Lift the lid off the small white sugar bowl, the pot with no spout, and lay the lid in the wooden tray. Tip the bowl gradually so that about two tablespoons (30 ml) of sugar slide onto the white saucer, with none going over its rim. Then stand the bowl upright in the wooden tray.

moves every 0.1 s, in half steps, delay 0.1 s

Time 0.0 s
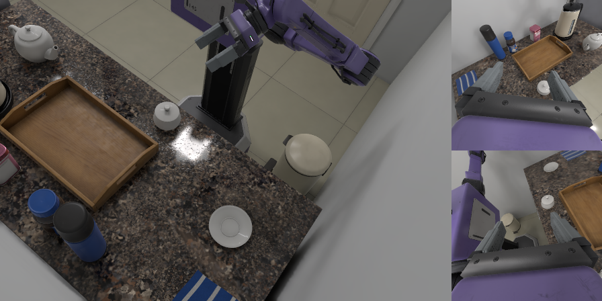C560 R452671482566554448432514428094e410680584 L510663407422551464474526593094e623681429

hold
L497512503503500497500
L490532507507498493500
L480564511513496487500
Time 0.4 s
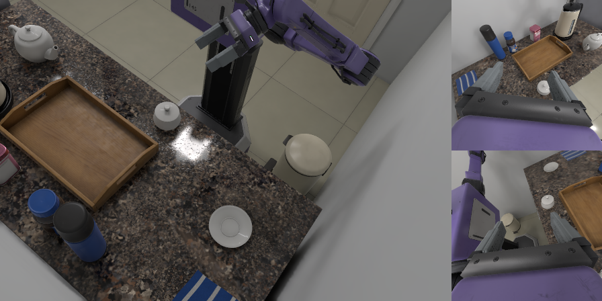C560 R452671482566554448432514428094e410680584 L510663407422551464474526593094e623681429

L470594519520494480488
L463616523524492476500
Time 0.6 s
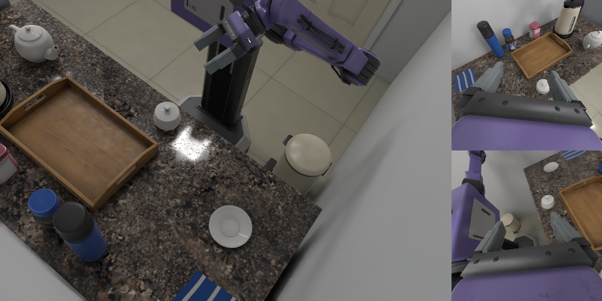C560 R452671482566554448432514428094e410680584 L509666408423554465474524594094e623680428

L461630526527490473483
L459634527528488472500
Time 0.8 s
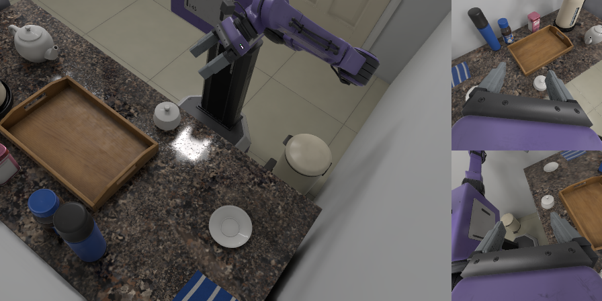C560 R452671482566554448432514428094e410680584 L506675409427560467474520594082e621679427

L459636527528488472495
L461638529528488472500
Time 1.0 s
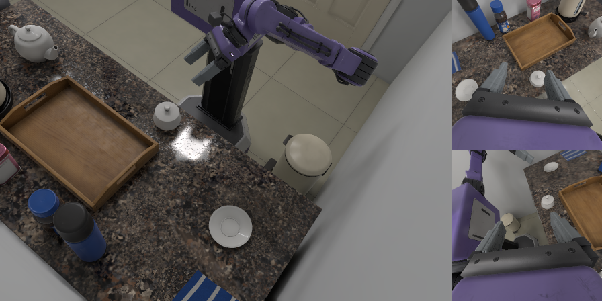C560 R452671482566554448432514428094e410680584 L503685411433568470472515595077e619677425

L461638529528488472496
L461634529527488470500
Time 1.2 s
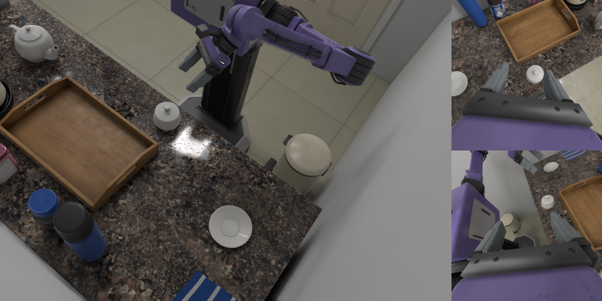C560 R452671482566554448432514428094e410680584 L501692413438573472471511595072e614675423

L462628527525488472500
L468610524521488473500
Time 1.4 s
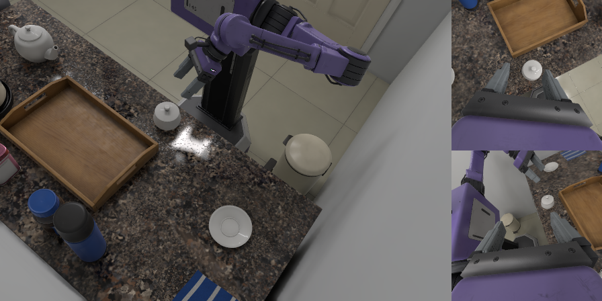C560 R452671482566554448432514428094e410680584 L497706415446581477468506594068e609673420

L475588520517490480500
L485558513510494487500
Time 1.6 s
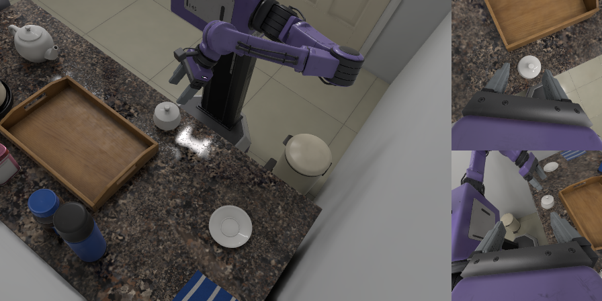C560 R452671482566554448432514428094e410680584 L494715417453586481465502594068e603671418

L492532509506496494497
L497514503503500497497
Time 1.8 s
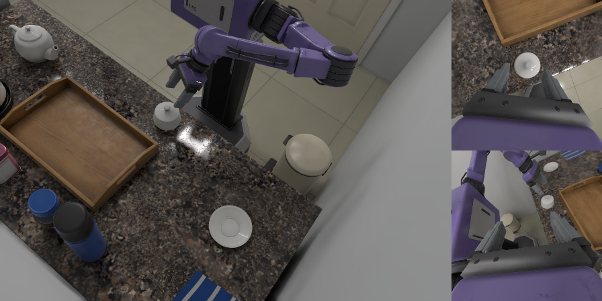C560 R452671482566554448432514428094e410680584 L492721419458589483463500593068e599670416

L499504501501500499497
hold
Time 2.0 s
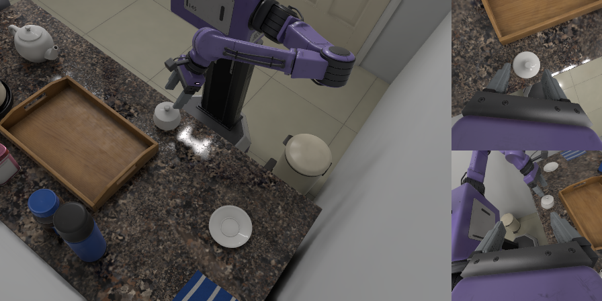C560 R452671482566554448432514428094e410680584 L492722419459590483462500593065e598670416

L500500500
L500500500
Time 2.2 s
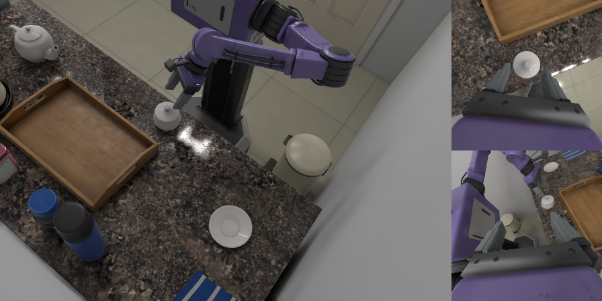C560 R452671482566554448432514428094e410680584 L492723419459590484462500593065e597670416

hold
hold
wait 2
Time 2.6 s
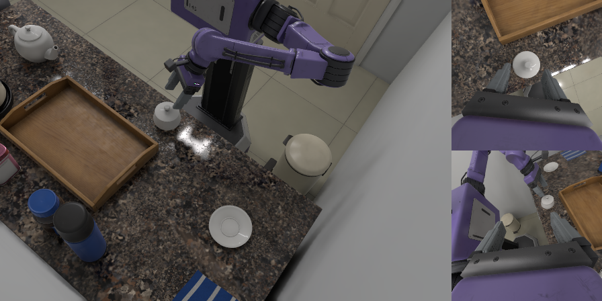C560 R452671482566554448432514428094e410680584 L492723419459590484462500593065e597670416

L493514499500500500493
L487530496500500500481
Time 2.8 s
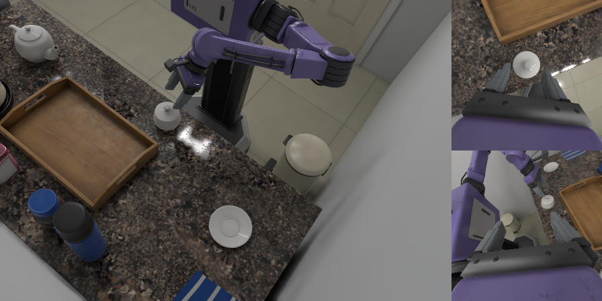C560 R452671482566554448432514428094e410680584 L492723419459590484462500593062e597670416

L476550493
L472560492500500500494
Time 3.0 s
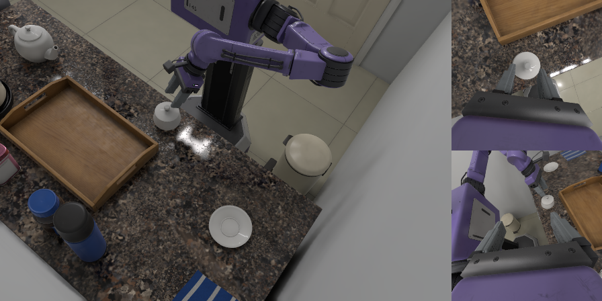C560 R452671482566554448432514428094e410680584 L491725419459590484463500593046e597670415

L472558492
L477548494
